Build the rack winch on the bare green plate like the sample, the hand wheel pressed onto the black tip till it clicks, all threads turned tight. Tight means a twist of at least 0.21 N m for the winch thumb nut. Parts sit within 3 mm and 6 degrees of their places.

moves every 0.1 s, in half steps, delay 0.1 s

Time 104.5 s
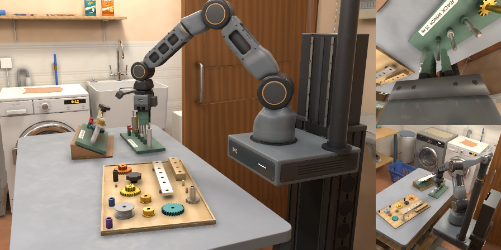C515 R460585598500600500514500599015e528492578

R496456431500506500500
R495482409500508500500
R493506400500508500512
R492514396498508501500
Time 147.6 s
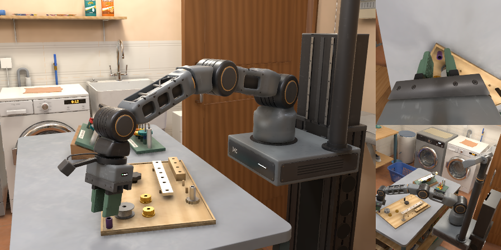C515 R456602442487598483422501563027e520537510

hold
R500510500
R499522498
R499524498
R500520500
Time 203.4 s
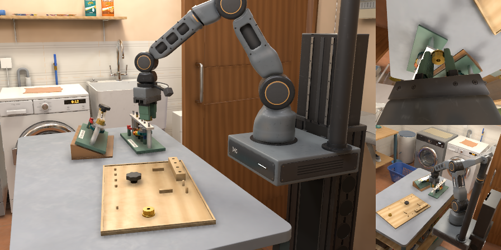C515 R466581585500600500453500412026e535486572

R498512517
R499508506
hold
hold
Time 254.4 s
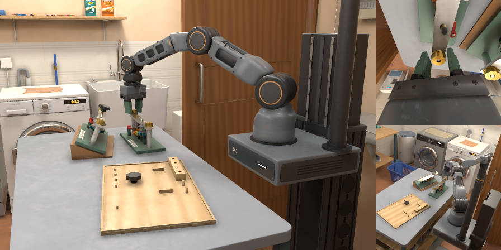C515 R445588639499600499427499432037e515515599

R500500500500500500500
R498500501500500500463
hold
R500500500
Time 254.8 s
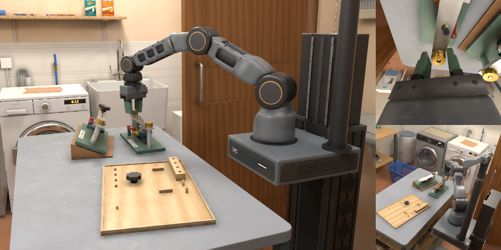C515 R445588640499600499427499431032e515515599

hold
hold
hold
R500498500500526500500
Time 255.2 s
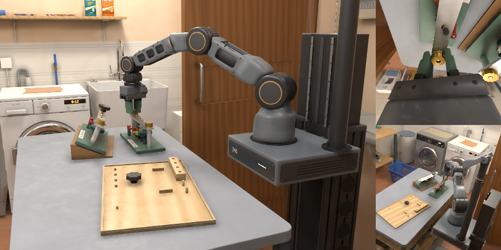C515 R444588639499600499425499434028e515515599

R500498500500568500500
R500498500500596500500
R500498500500606500500
R500498500498608501500
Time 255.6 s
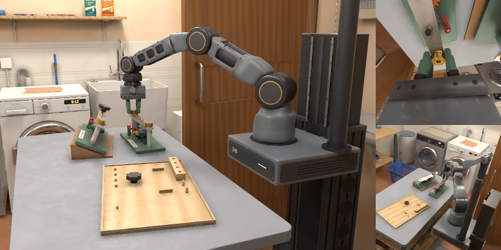C515 R444588639499600500400499499028e515515599

R502498499498608501500
R502498499498610501500
R503498500499606498500
R503498500499608498500
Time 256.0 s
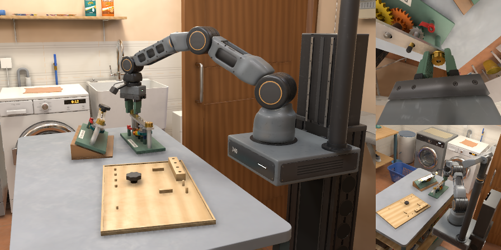C515 R444588639498600500424499565028e515515599

R503498500497608500500
R502498499497608500500
R502498499497610500500
R502498499499606498500
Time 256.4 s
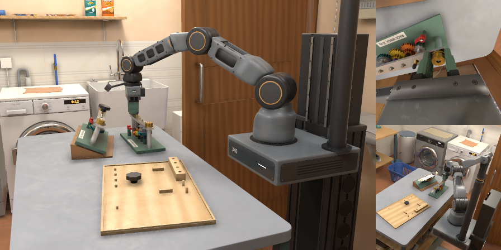C515 R444588640498600500496500600028e515515599

R502498499497608500500
R502498499497608500500
R502498499497608500500
R502500499500610500500
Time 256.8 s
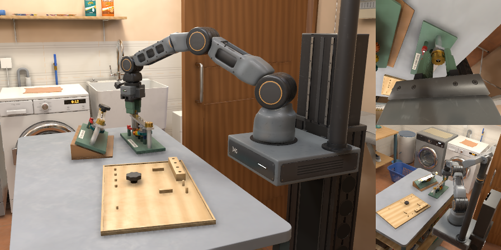C515 R444588639499600499571501571027e515515599

R502500499498608501500
R502500499498606501500
R502500499498606501500
R502500499498608501500
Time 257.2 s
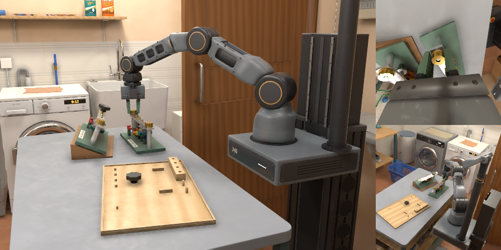C515 R444588639499600500599501486027e515515599

R502500499498608501500
R502500499498606501500
R502500499498608501500
R502500499498610501500
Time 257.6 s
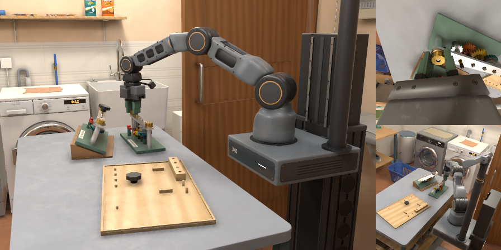C515 R444588639500600500566500425027e515515599

R502500499498608501500
R502500499498608501500
R502500499498608501500
R502498499498584501500
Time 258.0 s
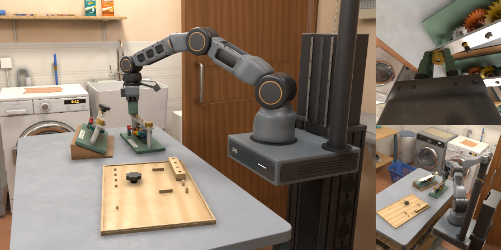C515 R444588640499600500489500401027e515515599

R502498499498540501500
hold
hold
R502498499500500503511
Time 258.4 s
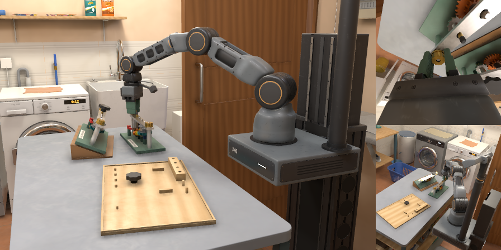C515 R444588640499600500471500404027e515515599

hold
R502498499498498501500
hold
hold
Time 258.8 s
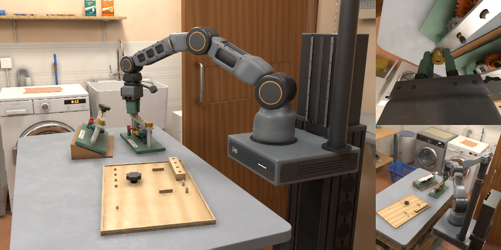C515 R445588639499600500472499404037e515515599

hold
R500502500500492500500
R500502500502454499500
R500500500502414499500
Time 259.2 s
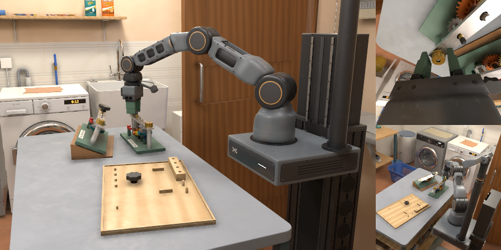C515 R445588639499600500486500401038e515515599

R500500500500394500500
R500500500500392500500
R500500500501394502500
R500500500501394502500
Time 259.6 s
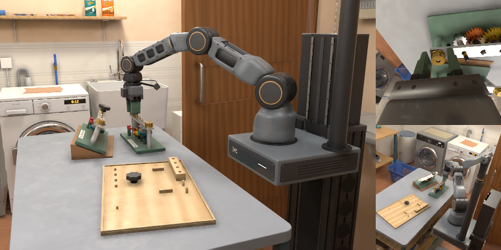C515 R444588639498600500570501428038e515515599

R500498500502394499500
R500500500502392499500
R500500500500392500500
R500500500500392500500
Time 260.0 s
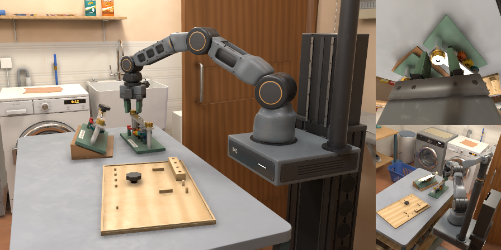C515 R445588640499600499600501503038e515515599

R500500500502392499500
R500500500503392500500
R500500500501392502500
R502500499500392500500
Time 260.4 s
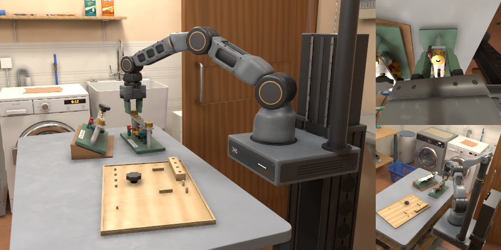C515 R445588640498600500573501568038e515515599

R500500500502392499500
R500500500502392499500
R500500500502392499500
R500500500500394500500
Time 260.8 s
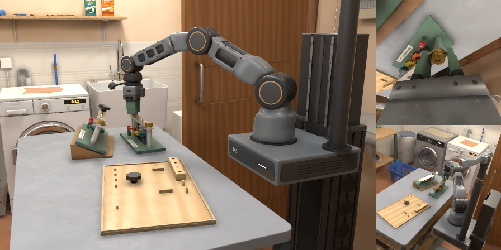C515 R445588640499600500490500599038e515515599

R499500498500394500500
R500500500501392502500
R500498500503392500500
R500498500503392500500
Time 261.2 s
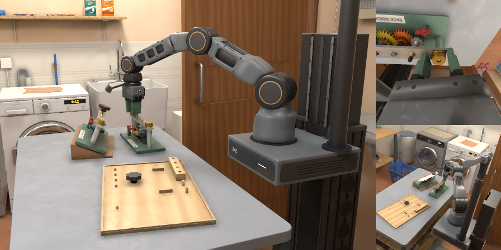C515 R445588639499600500427499568038e515515599

R500500500500392500500
R500500500500394500500
R500500500502394499500
R500500500503392500500
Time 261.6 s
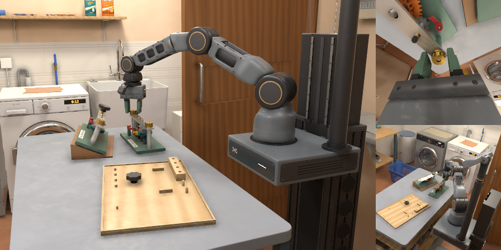C515 R445588639499600499400499493038e515515599

R500500500501392502500
R500500500500400500500
R500500500502438499500
hold
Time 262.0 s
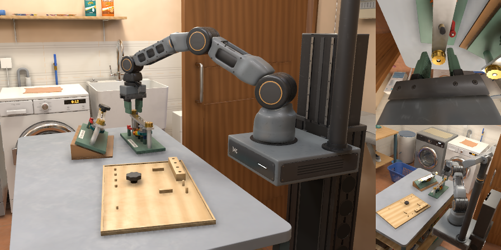C515 R444588639499600500428499431038e515515599

R500500500500496500500
R502500499500500500463
hold
hold
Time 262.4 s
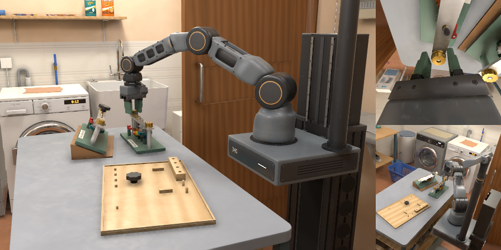C515 R445588639499600500428499431038e515515599

R500500500
hold
hold
R500500500498508501500
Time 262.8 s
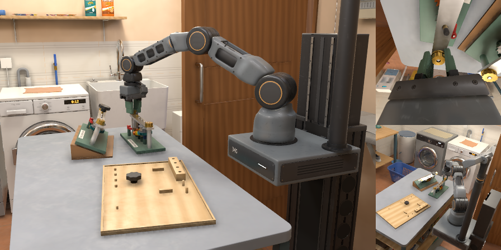C515 R445588639499600500428499431027e515515599

R500500500498546501500
R500500500500586500500
R500500500498604501500
R500500500498608501500
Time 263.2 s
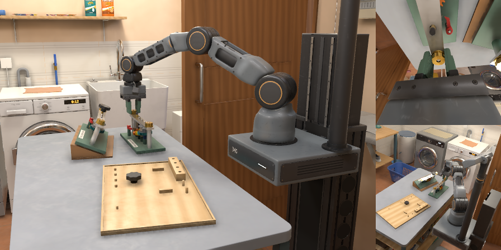C515 R444588639499600500401499489026e515515599

R501500502498608501500
R501500502498606501500
R501500502498608501500
R503500500498610501500
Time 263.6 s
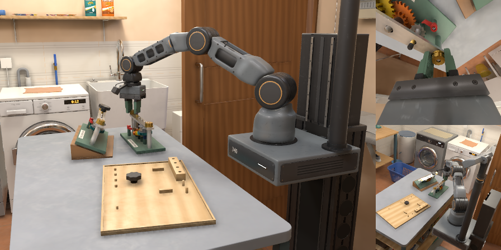C515 R444588639499600500418499557026e515515599

R503500500498608501500
R503500500497608500500
R503500500497606500500
R504500499497608500500
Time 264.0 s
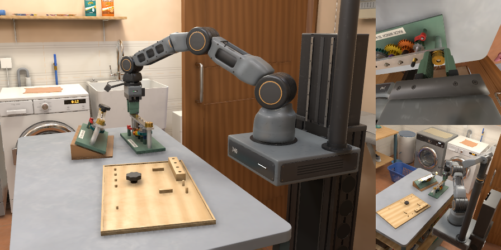C515 R444588639498600500486500599026e515515599

R504500499497608500500
R504500499497608500500
R503500498497608500500
R503500498497608500500
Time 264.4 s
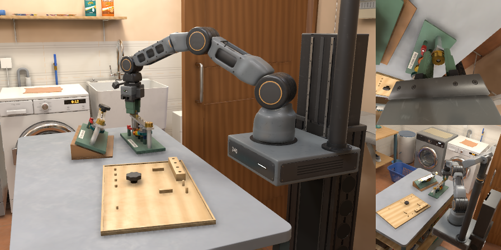C515 R444588640499600501570500571026e515515599

R503500498496608501500
R503498498496610501500
R503498498498608501500
R503498498498608501500
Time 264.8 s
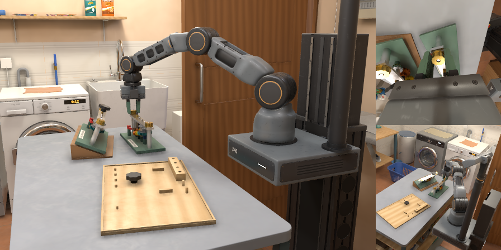C515 R444588640499600500600501497026e515515599

R503498498498608501500
R500498497498608501500
R500498497498606501500
R500498497498606501500
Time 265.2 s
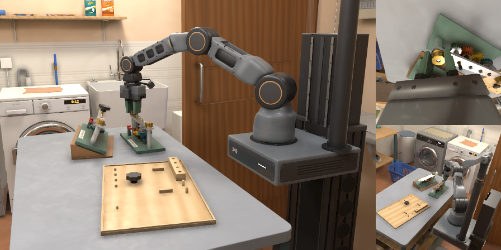C515 R445588640499600500566500425026e515515599

R500498497498608501500
R500498497498610501500
R499498498498606501500
R499498498498598501500
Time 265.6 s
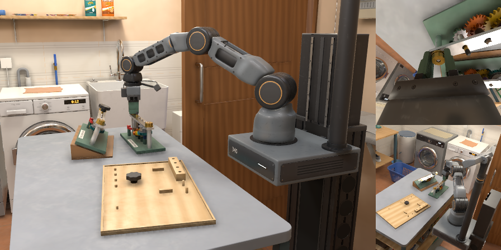C515 R445588640499600500490500400026e515515599

R500498500498562501500
hold
hold
R500498500498500501500
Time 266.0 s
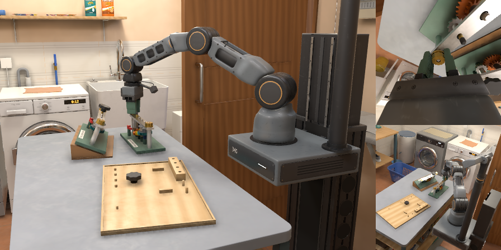C515 R445588639499600500472500404026e515515599

R499498498498500501511
hold
hold
hold
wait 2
